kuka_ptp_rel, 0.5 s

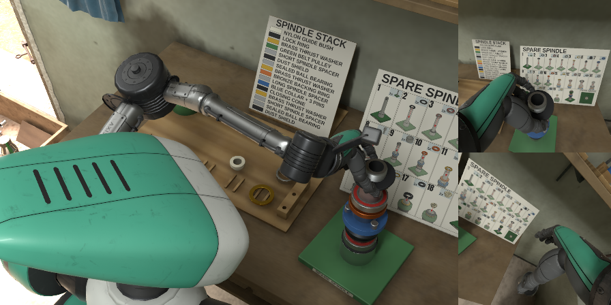R joints 105 75 -50 96 -96 101 -163, 466 -407 405, 2 0 -100, 100 3 2, 96, tips 15 -12 123, 21 106 124, 4 106 125, -13 107 122, -28 104 102. L joints 114 13 -86 107 57 -89 136, 484 -128 284, 30 -51 -81, -87 -49 -1, 45, tips 16 -6 125, 15 -87 126, 6 -45 63, -10 -43 56, -22 -42 51. Torso joints 228. Base. Camera -149 -341 1050, 51 44 -74, 61 -79 -5

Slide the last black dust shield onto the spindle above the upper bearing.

R: PTP_REL {A1 0.04, A2 -0.06, A3 0.00, A4 0.04, A5 -0.03, A6 0.06, A7 0.07}
L: PTP_REL {A1 -1.75, A2 -8.53, A3 -4.64, A4 -4.69, A5 -1.43, A6 -10.64, A7 15.98}
L: GRIP(30.1)
